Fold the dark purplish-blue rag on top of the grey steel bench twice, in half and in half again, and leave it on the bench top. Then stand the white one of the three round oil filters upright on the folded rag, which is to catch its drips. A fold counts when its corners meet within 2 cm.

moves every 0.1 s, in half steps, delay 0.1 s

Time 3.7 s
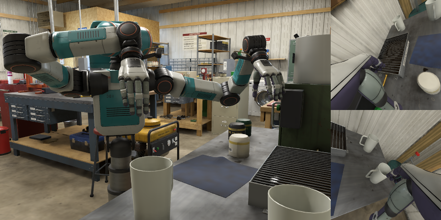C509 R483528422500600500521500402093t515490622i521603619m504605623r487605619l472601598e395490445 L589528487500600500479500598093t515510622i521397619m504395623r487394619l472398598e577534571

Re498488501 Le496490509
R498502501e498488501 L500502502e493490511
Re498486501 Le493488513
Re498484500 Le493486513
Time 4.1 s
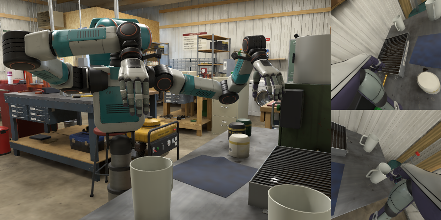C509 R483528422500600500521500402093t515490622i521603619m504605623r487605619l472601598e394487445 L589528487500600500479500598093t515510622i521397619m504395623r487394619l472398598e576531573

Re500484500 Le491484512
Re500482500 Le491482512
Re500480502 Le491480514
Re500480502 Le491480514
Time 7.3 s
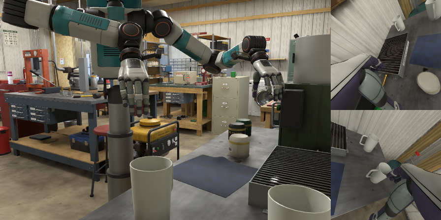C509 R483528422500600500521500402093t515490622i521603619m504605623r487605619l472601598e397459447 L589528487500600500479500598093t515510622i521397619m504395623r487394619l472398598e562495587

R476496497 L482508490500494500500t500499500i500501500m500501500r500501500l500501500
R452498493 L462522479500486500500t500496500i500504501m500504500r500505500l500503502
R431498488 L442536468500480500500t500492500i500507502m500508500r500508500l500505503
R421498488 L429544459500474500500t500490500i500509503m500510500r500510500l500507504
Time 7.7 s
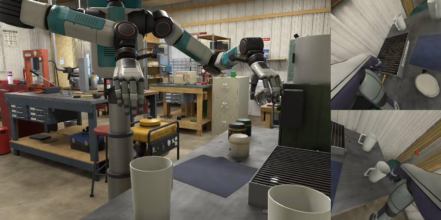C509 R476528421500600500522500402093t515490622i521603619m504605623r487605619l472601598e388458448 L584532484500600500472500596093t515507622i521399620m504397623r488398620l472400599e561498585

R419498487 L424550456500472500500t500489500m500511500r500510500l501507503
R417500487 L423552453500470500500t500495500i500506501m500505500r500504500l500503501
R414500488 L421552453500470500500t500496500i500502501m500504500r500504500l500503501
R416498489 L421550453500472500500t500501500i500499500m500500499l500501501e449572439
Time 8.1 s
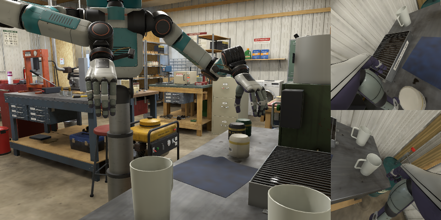C509 R458528418500600500521500402093t515490622i521603619m504605623r487605619l472601598e371457452 L568543474500600501452499588074t515497622i521408622m504408623r488407620l472407603e557509575

R417498487 L422550455500472500500t500493500i500503501m500504500l500502501e436574438
R421498488 L422550455500472500500t500501500i500502500m500501500l500496498e433570437
R434500491 L422552455500470500500t500498500i500501500m500502500l500498499e429564436
R452500493 L423552453500470500500t500501500i500501500m500499500l500501500
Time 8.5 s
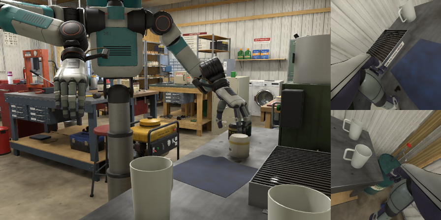C509 R441528415500600500521500402093t515490622i521603619m504605623r487605619l472601598e356455458 L550555463499600501434499575069t515494622i521410623m504410623r488409620l472407603e542524561

R474500496 L423552453500472500500l501504502
L426550456500474500500i500501500
L437544463500476500500l501502501
L451540472500480500500l500499500
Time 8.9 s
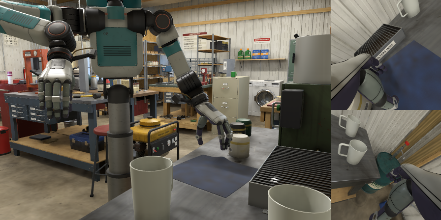C509 R436528414500600500521500402093t515490622i521603619m504605623r487605619l472601598e354455460 L534566453499600501420498560069t515495622i521411623m504410623r488409620l472410604e526533547

L471534485500488500500l500499500
L485530492
L497530497
L500530500
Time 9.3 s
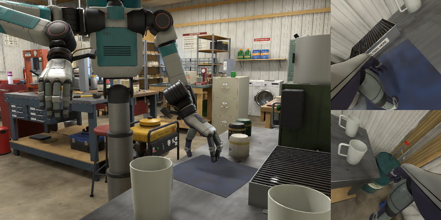C509 R436528414500600500521500402093t515490622i521603619m504605623r487605619l472601598e354455460 L528573450499600501415498553070t515495622i521410623m504410623r488409620l472409604e520535544

L500528502
L500526502
L500516500
L500504500
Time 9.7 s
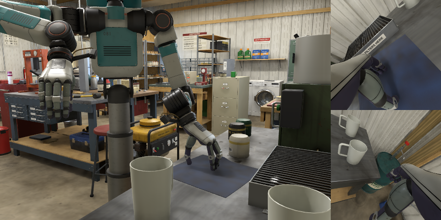C509 R436528414500600500521500402093t515490622i521603619m504605623r487605619l472601598e354455460 L528580450499600501415498553070t515495622i521410623m504410623r488409620l472409604e519535545

hold
hold
L500504500e506498499
L500510500
hold
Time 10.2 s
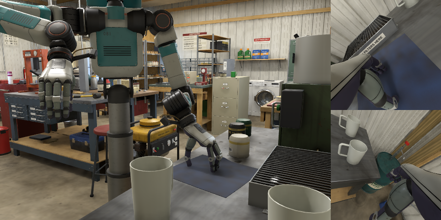C509 R436528414500600500521500402093t515490622i521603619m504605623r487605619l472601598e354455460 L528580450499600501415499553070t515495622i521410623m504410622r488409620l472409604e520535545

hold
Lm501500501
hold
L497510503
L488510507500494502500m501499501
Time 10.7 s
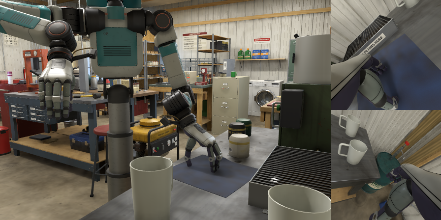C509 R436528415500600500521500402093t515490622i521603619m504605623r487605619l472601598e354455460 L528580450499600501415499553070t514495622i521410623m504410623r488409620l472409604e520535545

L479508512500488502500
L472510514501486502500t502501500
L470510514501488502500m500503500
L472510516502488500500m500505500
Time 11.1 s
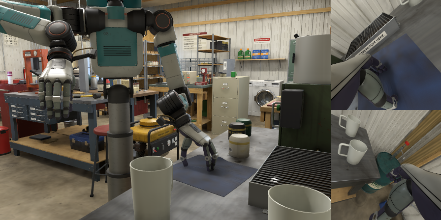C509 R436528414500600500521500402093t515490622i521603619m504605623r487605619l472601598e354455460 L523580451499600500411499545070t515493622i521410623m505406623r488409620l472409604e515536545

L472508516502486500500t502503500m500506500
L472508514501486502500t501504500e482504498
L474508514501488502500m499505500e493502496
L483502510501492502500t501504500m499505500e503498497
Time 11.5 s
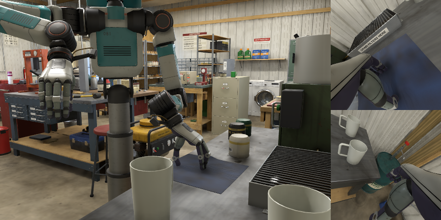C509 R436528414500600500521500402093t515490622i521603619m504605623r487605619l472601598e354455460 L518580454499600500407499537070t515494622i521410623m505408623r488409620l472409604e511537545

L492494506m499506500e511496496
Lt500501500e511498496
Lt499499500m500499500
Lt499498500m500497500
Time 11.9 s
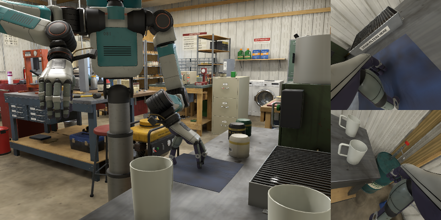C509 R436528414500600500521500402093t515490622i521603619m504605623r487605619l472601598e354455460 L517579455498600501406498535069t516496622i521410623m504413623r488409620l472409604e513537544

hold
L500496500499500498500i500505500m500502500r500501500l500501501
L497486503493504488500t500497500i500508500m500507500r500505500l500504502
L490476508485508478500t500493500i500511500m500510500r500508500l500507502
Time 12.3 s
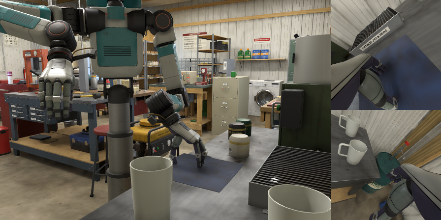C509 R436528414500600500521500402093t515490622i521603619m504605623r487605619l472601598e354455460 L517578455502600498407502536065t515494622i521415623m504413623r488411620l472411604e513537545

L479480518480508471500t500490500i500511500m500511500r500510500l500509503
L472490524480508471500t500490500i500507500m500511500r500511500l500510502
L467496527480510471500t500492500i500505500m500505500r500511500l500508502
L465498527480510471500t500494500i500504500m500504500r500505500l500502501
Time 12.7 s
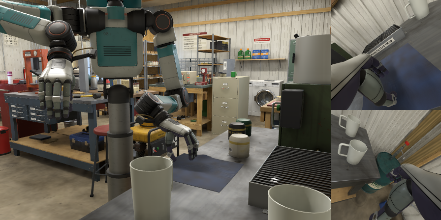C509 R436528414500600500521500402093t515490622i521603619m504605623r487605619l472601598e354455460 L512575459523596483413528540043t515483622i521425623m504426623r488424620l472422607e513537553

L465500527478510470500t500494500r500504500l500502500
L465500529478510470500t500502500i500501500m500502500l500503500
L465500529480510471500t500497499i500503500m500503499
L467500527480510471500t499499500i500500501m500501500
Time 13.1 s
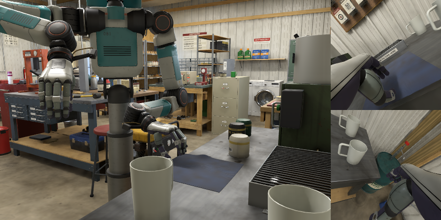C509 R436528414500600500521500402093t515490622i521603619m504605623r487605619l472601598e354455460 L505574464541585466425553540037t515481622i521428623m504428623r488427620l472425607e511537560

L469502526480508473500t500499500i500498500e498500508
L472506524480508473500t500493499i500502500m500501500
L481520518480508471500t500498500i500500499m500499500l501502500
L489536512482508473500
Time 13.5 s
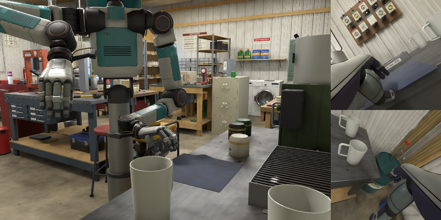C509 R436528414500600500521500402093t515490622i521603619m504605623r487605619l472601598e354455460 L500576468556567451442573535031t515475621i521429623m504429623r488428620l472426607e510538560

L497542503490506483500i500499500
L505540497
L512526491
L519512488500500502500
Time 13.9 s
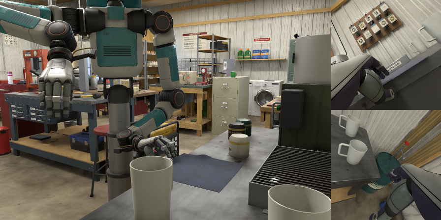C509 R436528414500600500521500402093t515490622i521603619m504605623r487605619l472601598e354455460 L501583468559561447448579533034t515477622i521428623m504428623r488428620l473427607e508538557

L524502485
L524498485
L514492491
L505486497
